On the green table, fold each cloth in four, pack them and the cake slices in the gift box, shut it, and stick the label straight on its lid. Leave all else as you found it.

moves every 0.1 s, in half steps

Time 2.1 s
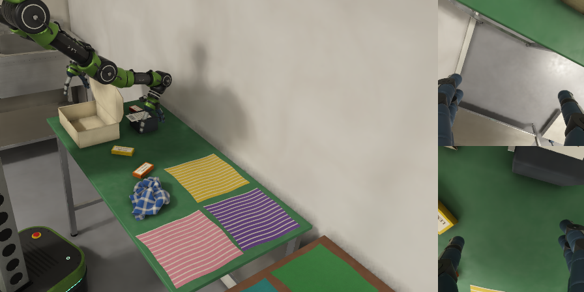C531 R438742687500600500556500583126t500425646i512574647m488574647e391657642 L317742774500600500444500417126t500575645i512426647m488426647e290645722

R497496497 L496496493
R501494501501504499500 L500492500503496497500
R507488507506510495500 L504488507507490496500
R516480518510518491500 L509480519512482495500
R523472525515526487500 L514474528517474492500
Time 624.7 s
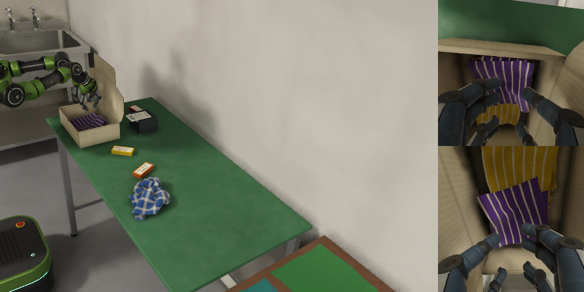C531 R354734712496599513419504442028t500477645i512522647m488521647e301681618 L343734728511599493580495559028t500523645i512478646m488479646e242683690

R478438479 L474438486
R478438479497500503500 L474438486497500503500
R477440478498500504500 L472440485497500503500
R480442478498500504500 L474442486498500504500
R482450481497500503500 L476450489498500504500
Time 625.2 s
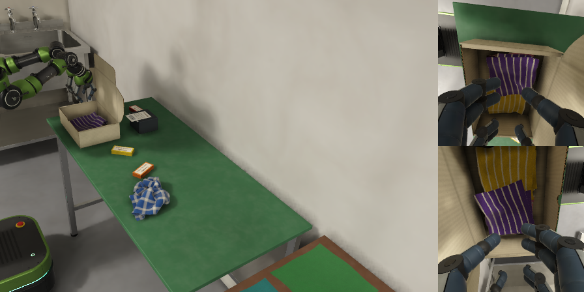C531 R350722708494599511419502442028t500477645i512522647m488521647e300681616 L337722725509599491580498559028t500523645i512478646m488479646e239684689

R487460485 L481460491
R491476490 L488476492
L493488495
R497496497
hold
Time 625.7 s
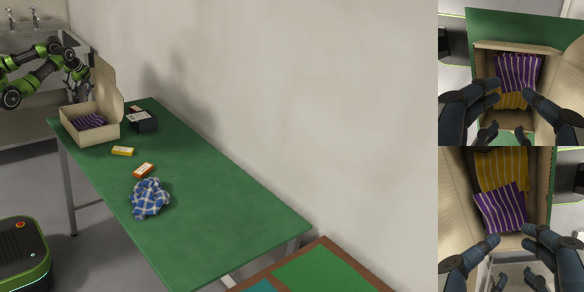C531 R348717706493599510419501442028t500477645i512522647m488521647e299682615 L335717724508599490581499559028t500523645i512478646m488479646e238684689

hold
B500498500
B500492500
R500498497 B500482500
B500473500
R505498490501500501500 B500464500
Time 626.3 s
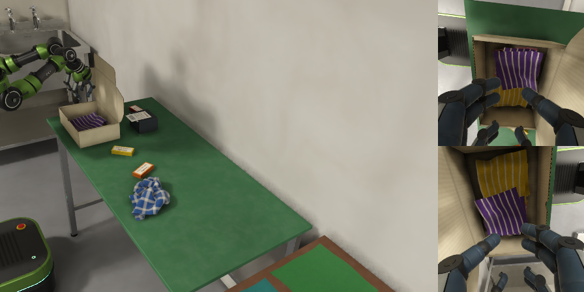C531 R352716702494599510419500442028t500477645i512522647m488521647e303682610 L338717719508599490580499559028t500523645i512478646m488479646e243684683

B501456500
B501449500
B500444500
B500440501
B501436501
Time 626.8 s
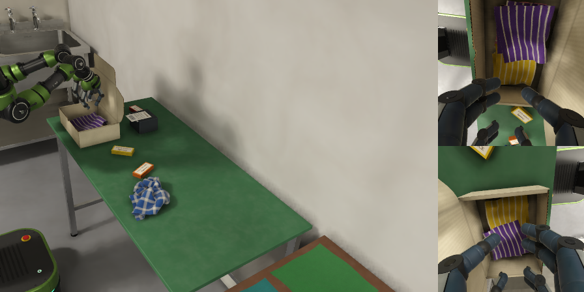C531 R369717678493599510419500441028t500477645i512522647m488521647e320682587 L356717696508599490580500559028t500523645i512478646m488479646e259684660

B501434500
B500434500
B500435500
B500437500
B501440500
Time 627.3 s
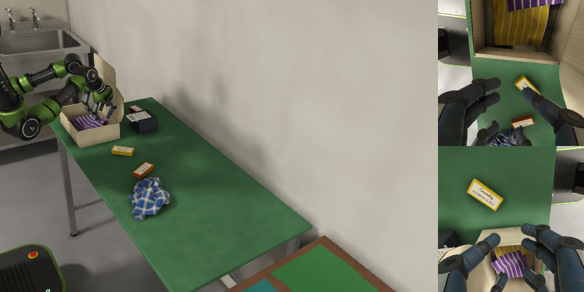C531 R390716649493599510419500441028t500477645i512522647m488521647e341682559 L377717667508599491580499559028t500523645i512478646m488479646e280684632

B501445500
B500451500
B500458500
B500466500
B500475500
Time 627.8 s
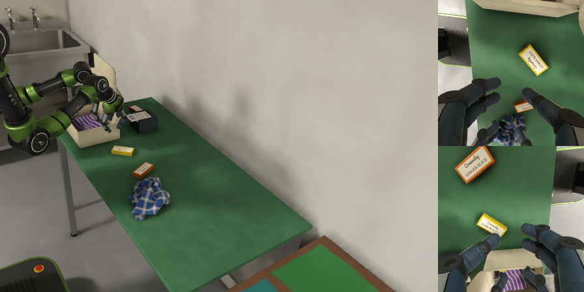C531 R405716628493599510419500441028t500477645i512522647m488521647e356682538 L392716646508599491580499559028t500523645i512478646m488479646e295684611

B500484500
B500493500
B501495500
B502489500
B504478500
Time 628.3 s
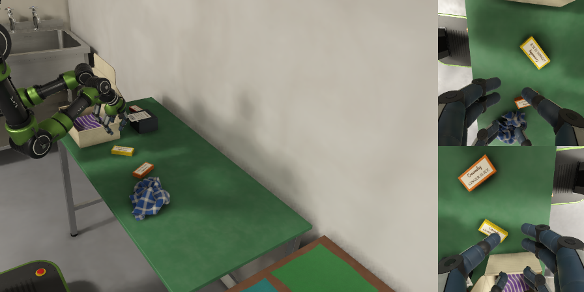C531 R407716625493599510419500441028t500477645i512522647m488521647e360682533 L394717643508599490580499559028t500523645i512478646m488479646e299684606

B505468500
B506460500
B507453499
B508447499
B509442500
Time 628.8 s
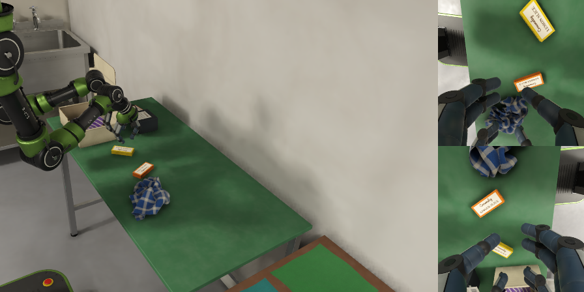C531 R425716607493599510419500442028t500477645i512522647m488521647e375682517 L412717625508599491581499559028t500523645i512478646m488479646e315684590

B510438500
B510436499
B510435499
B510435499
B510437499
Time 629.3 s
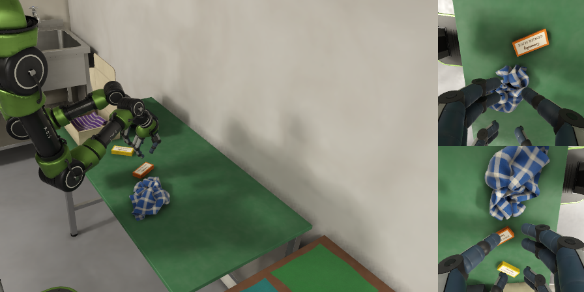C531 R449716582493599510419500442028t500477645i512522647m488521647e400682492 L436717600508599490581499559028t500523645i512478646m488479646e339684565

B509441499
B509446499
B508451500
B506458500
B505466500
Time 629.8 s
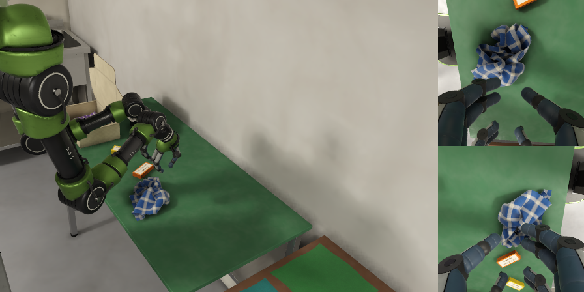C531 R470717561493599510419500442028t500477645i512522647m488521647e420682471 L457717579507599491581500559028t500523645i512478646m488479646e360684544

B504476499
B502485499
B501494500
hold
hold
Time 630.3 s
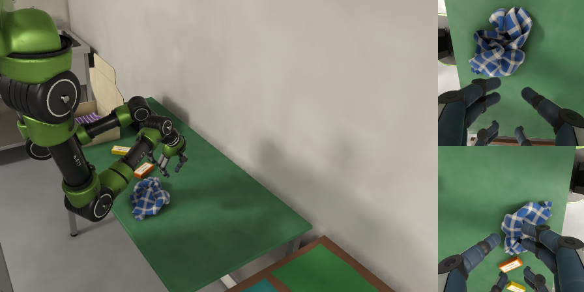C531 R475716556493599510419500442028t500477645i512522647m488521647e425682465 L462717573508599491581499559028t500523645i512478646m488479646e365684539

hold
hold
hold
R500500494500502500500t500498500i500502500m500503500 L497498500496494498500t500499500
R499500496501504501500 L491498508490488495500t500496499i500503500m500503500
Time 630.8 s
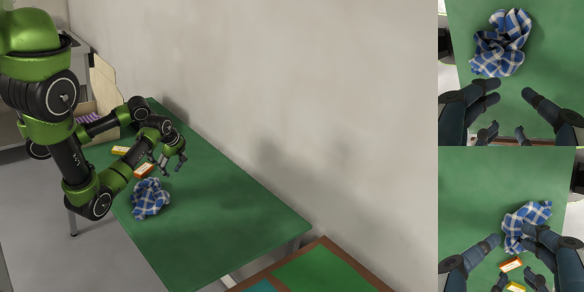C531 R475716556493599510419500442028t500477645i512522647m488521647e425682465 L462717574508599490581499559028t500523645i512478646m488479646e365684539

R497500497500508503500 L484496515482478492500t500499500i500499500m500499500
R497500497500510503500 L481496520475472490500i500501500m500500501
R499502496500512503500 L478496523472468490500m500499500
R499502496501512504500 L478496523471466489500
R497502494501514504500 L478496520471464489500
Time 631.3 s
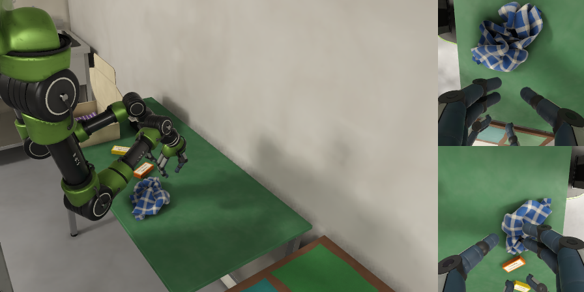C531 R475717555492599511415498448032t500475646i512524647m488524647e425682465 L458716578518595476567506574026t500522645i512479646m488479647e362684540

R497502494501514504500 L479496519469464490500
R497504494498512504500 L479496519469466490500
R496504496498512504500 L479496519469466490500
R497504497498512504500 L479498519469466490500
R496504496500512503500 L479498519468466491500
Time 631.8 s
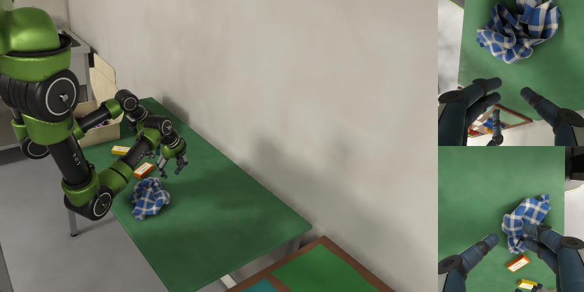C531 R474718555489599511411496456032t500475646i512524647m488524647e425681466 L455715581531587463550519585026t500522645i512479646m488479646e359684540

R496504496500512503500 L478500517468466491500
R496504496500512503500 L479500516468466491500
R496504496500512503500 L478502515469466493500
R494504497500514503500 L480500513469468493500
R494506497498512504500 L480500513468468491500
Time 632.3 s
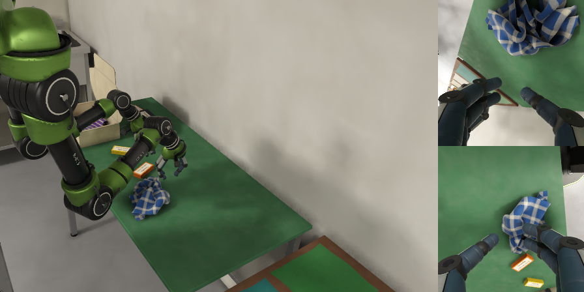C531 R474719554488599512407493464032t500475646i512524647m488524647e425681466 L451715585547575453529537588026t500522645i512479646m488479646e356685539

R494506497498512504500 L481500515466468493500
R493506498498512504500 L480502513466466493500
R493508498500512503500 L480502513466468493500
R490508498500512503500 L478502512466468493500
R489508499500510503500 L478500512466468493500
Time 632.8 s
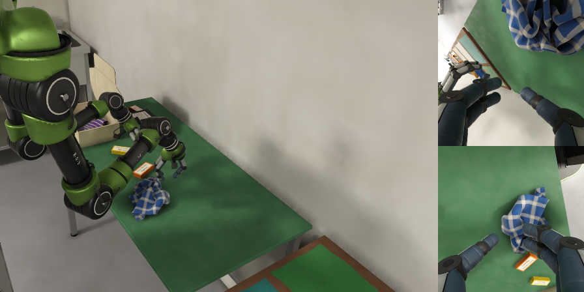C531 R472721554487598513404490473032t500475646i512524647m488524647e425681466 L447716589564558450510559580026t500522645i512479646m488479646e353685537

R487508501498510504500 L480502510466468493500
R489508502497510503500 L480502510466468493500
R489508502497510503500 L480502510466468493500
R489510502497510503500 L480502510465468494500
R487510501499510501500 L480502508465468494500
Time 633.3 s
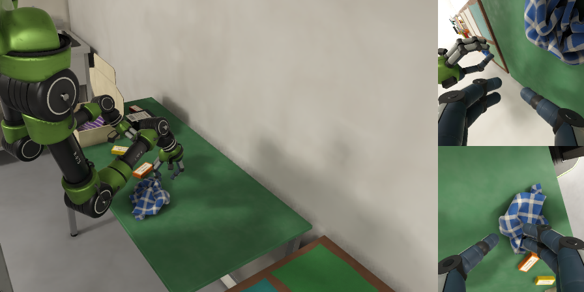C531 R470723555485598512403488481032t500475646i512524647m488524647e425681468 L443716591579542454496577563026t500522645i512479646m488479646e351685535

R487510501499510501500 L480502508465470494500
R486510502499510501500 L481502506465470494500
R487510504497510503500 L481502506465470494500
R487512504497512503500 L481504506465470494500
R487510504497512503500 L481504503464470493500
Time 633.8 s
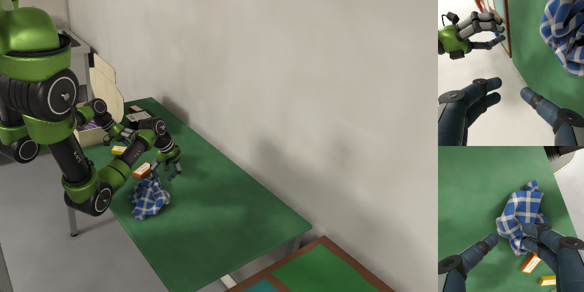C531 R467725556485598512402486489032t500475646i512524647m488524647e425681469 L439716594589527464488591539026t500522645i512479646m488479646e349685531

R486510505499510501500 L483502502464472493500
R486510505499510501500 L486502502464472493500
R486510502499510501500 L486502502464472493500
R486510502499512501500 L486502499462474494500
R487512501497512500500 L486502499462474494500
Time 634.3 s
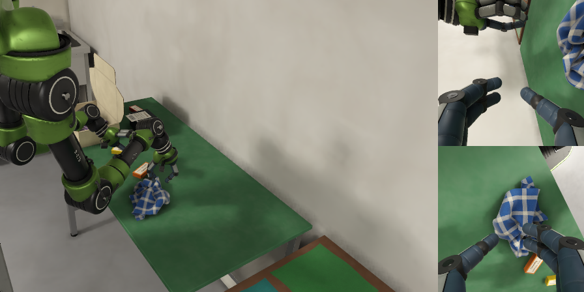C531 R464728557484598511401485497032t500475646i512524647m488524647e424680470 L436717595597514478488599510026t500522645i512479646m488479646e347685527

R487512504497512500500 L487502498462474494500
R487510504497510500500 L487502498461474493500
R487510504497510500500 L487502498461476493500
R487510504497512500500 L490502498459476494500
R487510504497512500500 L490504498459478494500
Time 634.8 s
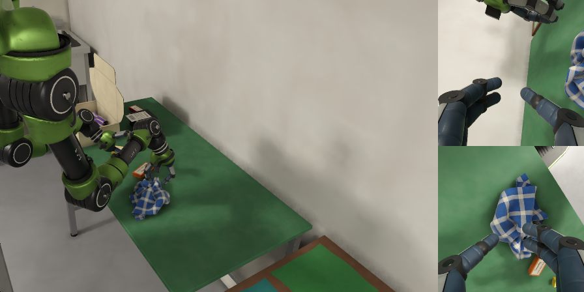C531 R462730558485598510401485504032t500475646i512524647m488524647e424680472 L434717595600506492492598483026t500522645i512479646m488479646e346684524

R487510504497512500500 L490504495459478494500
R486512502499512499500 L489504497459478494500
R487512504499512499500 L489502497459478494500
R486512502497512497500 L489502497459478494500
R486510505496510498500 L490502495458480495500
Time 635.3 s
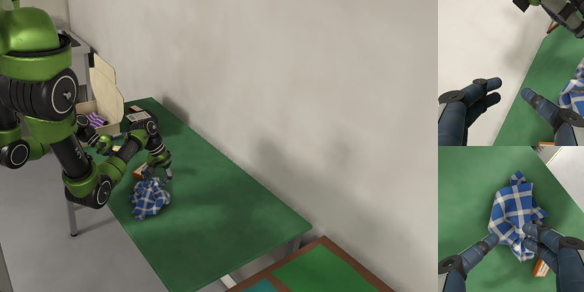C531 R460733560487599510402486514032t500475646i512524647m488524647e423679474 L432718596600502508502588453026t500522645i512479646m488479646e345684520

R486512505496510498500 L490504495456480494500
R486512505497512497500 L490504495456482494500
R486512505497512497500 L490504495456482494500
R486512505497512497500 L490502495458482495500
R486512505496512496500 L490502495458482495500
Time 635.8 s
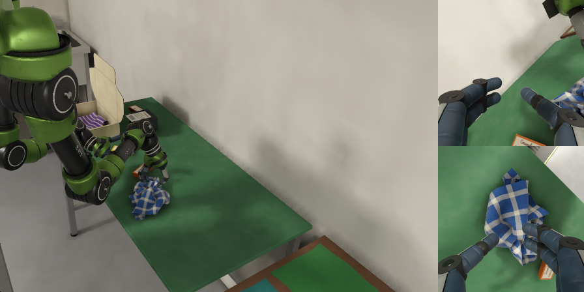C531 R456736561490599508403488523032t500475646i512524647m488524647e423678477 L430719596597503523515567427026t500522645i512479646m488479646e344683517

R486512505496512496500 L490502495456484494500
R486512505496510496500 L490504495456486494500
R484512506496510496500 L492504497456486494500
R484512506495510494500 L493504495456486494500
R486512505495512494500 L492504494455486495500
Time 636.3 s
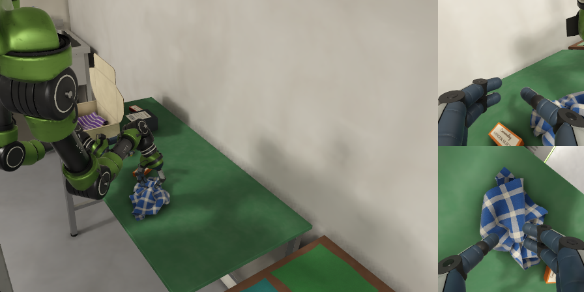C531 R453739563494600506405492531032t500475646i512524647m488524647e422677481 L428720595594508532526539412026t500522645i512479646m488479646e344683515

R484512506495512494500 L492504494454488494500
R484512506495510494500 L492504494454490494500
R484512506493510493500 L493504493456490494500
R487512504495508494500 L495504494463492496500
R490508504496508496500 L495502494472494496500
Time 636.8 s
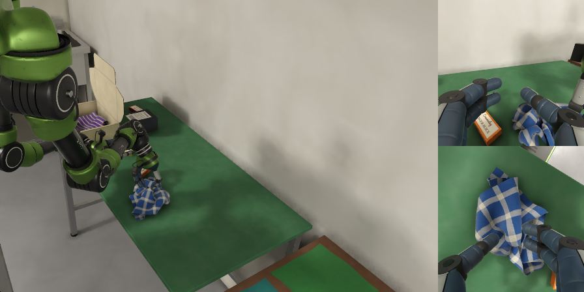C531 R450742565499600502408498538032t500475646i512524647m488524647e421674486 L427722595592516536535508407026t500522645i512479646m488479646e344683514

L496500496483496496500
R497500500 L499500496
hold
hold
L500498497500500500500
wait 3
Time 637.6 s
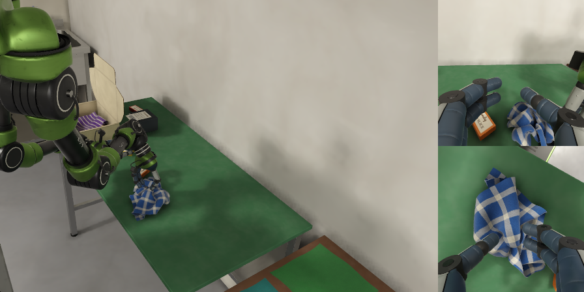C531 R450743565500600500409500540032t500475646i512524647m488524647e420674487 L427722594592517536536500407026t500522645i512479646m488479646e344683514

hold
hold
L499498496
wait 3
R499508499
R499520499
R497534500
R497544500
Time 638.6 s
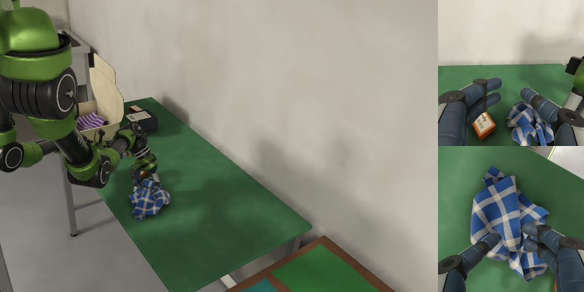C531 R450746565500600500409500540032t500475646i512524647m488524647e421673488 L427722594592517536536500407026t500522645i512479646m488479646e344683513

R496550501
R496552498
R497544500500500500500
R497534500
hold
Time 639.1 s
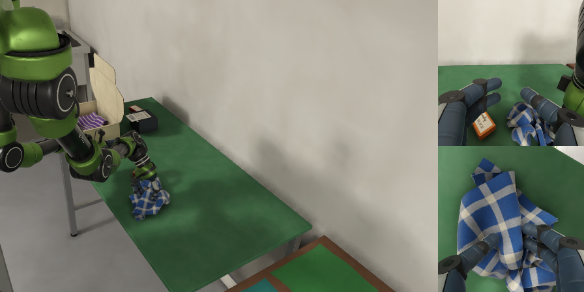C531 R449756566500600500409500540032t500475646i512524647m488524647e421671492 L427722594592517536536500407026t500522645i512479646m488479646e344683513

R497508497
hold
hold
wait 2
Rt500505500i500495500m500495500
hold
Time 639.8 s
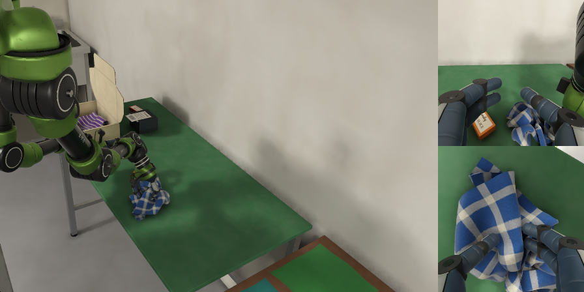C531 R449757566500600500409500540031t500476646i512523647m488523647e421671493 L427722594592517536536500407026t500522645i512479646m488479646e344683513

Rt500505500i500495500m500495500
Rt500505500i500495500m500494500
Rt500505500i500495500m500495500
Rt500505500i500495500m500494500
Rt500505500i500495500m500494500
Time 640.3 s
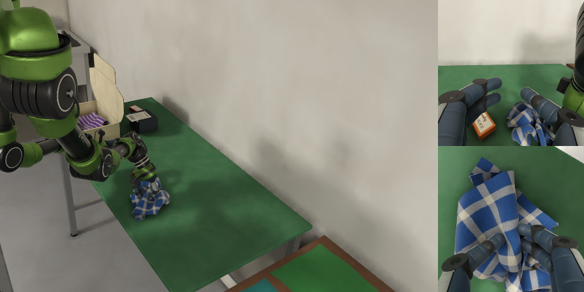C531 R449757566500600500409500540015t500484646i512515647m488515647e421671493 L427722594592517536536500407026t500522645i512479646m488479646e344683513

Rt500505500i500495500m500494500
Rt500505500i500494500m500494500
Rt500505500i500494500m500494500
Rt500505500i500494500m500494500
Rt500506500i500494500m500494500
